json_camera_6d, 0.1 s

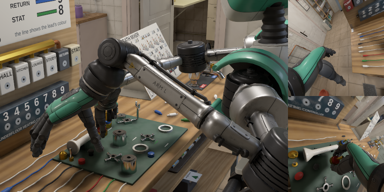R -139 115 1285, 0 93 37, -20 -36 91, 27, tips 15 25 124, 24 68 125, 6 68 125, -10 40 60, -21 39 54. L -149 101 776, 0 93 37, 100 1 -1, 96, tips 15 12 123, 21 -106 124, 4 -106 125, -13 -107 122, -28 -104 102. Base. Camera 648, 0 -93 -36
{"right": {"position": [-0.139, 0.115, 1.285], "rotation": [-0.981, 0.075, -0.181, -0.196, -0.361, 0.912], "gripper": 0.027, "thumb": [0.015, 0.025, 0.124], "index": [0.024, 0.068, 0.125], "middle": [0.006, 0.068, 0.125], "ring": [-0.010, 0.040, 0.060], "little": [-0.021, 0.039, 0.054]}, "left": {"position": [-0.149, 0.101, 0.776], "rotation": [0.017, -0.368, 0.930, 1.000, 0.009, -0.015], "gripper": 0.096, "thumb": [0.015, 0.012, 0.123], "index": [0.021, -0.106, 0.124], "middle": [0.004, -0.106, 0.125], "ring": [-0.013, -0.107, 0.122], "little": [-0.028, -0.104, 0.102]}, "base": [0.000, 0.000, 0.000]}

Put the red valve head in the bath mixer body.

{"right": {"position": [-0.139, 0.075, 1.269], "rotation": [-0.981, 0.076, -0.180, -0.195, -0.361, 0.912], "gripper": 0.012, "thumb": [0.016, 0.042, 0.119], "index": [0.023, 0.060, 0.123], "middle": [0.006, 0.058, 0.122], "ring": [-0.010, 0.041, 0.058], "little": [-0.021, 0.040, 0.053]}, "left": {"position": [-0.148, 0.101, 0.775], "rotation": [0.017, -0.368, 0.930, 1.000, 0.009, -0.014], "gripper": 0.096, "thumb": [0.015, 0.012, 0.123], "index": [0.021, -0.106, 0.124], "middle": [0.004, -0.106, 0.125], "ring": [-0.013, -0.107, 0.122], "little": [-0.028, -0.104, 0.102]}, "base": [0.000, 0.000, 0.000]}
